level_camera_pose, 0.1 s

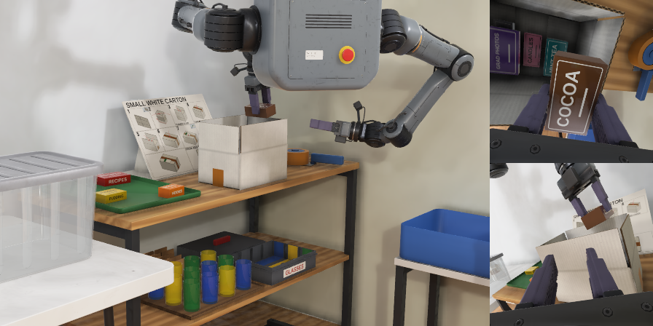R 237 339 2515, -97 -14 20, 17 16 97, 40. L 62 300 2626, 14 98 17, 61 -22 76, 54. Base. Camera 551, 0 19 98, 100 -1 0
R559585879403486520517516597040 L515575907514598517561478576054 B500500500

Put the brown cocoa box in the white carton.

R560585879403486520517516597040 L515590906504600506563493578050
